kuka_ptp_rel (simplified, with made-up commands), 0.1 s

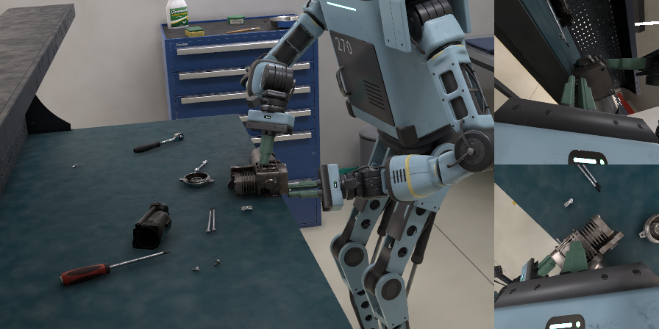R joints 64 1 -72 98 -148 87 35, 411 127 91, 32 30 -90, 71 -70 2, 0. L joints 6 39 -55 107 -98 -49 -10, 352 164 10, 97 -24 0, -15 -62 77, 9. Torso joints 479. Base. Camera 963 1722 697, -28 -90 -34, -95 32 -5

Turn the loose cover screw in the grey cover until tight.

L: PTP_REL {A1 -0.47, A2 -0.07, A3 0.74, A4 0.00, A5 -0.61, A6 0.86, A7 -12.09}
L: GRIP(0.0)
